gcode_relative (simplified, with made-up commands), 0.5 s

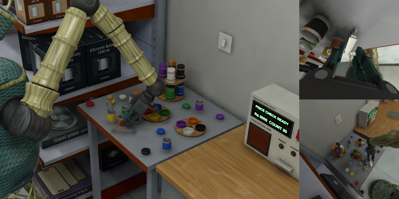R 545 -250 66, -35 45 -82, -79 -61 0, 33. Base. Camera -626 -1546 1223, 61 60 -51, 70 -71 1

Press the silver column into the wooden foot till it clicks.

G91 G1 X5.9 Y-11.1 Z-14.5 A7.9 B5.9 C4.2 S33.1
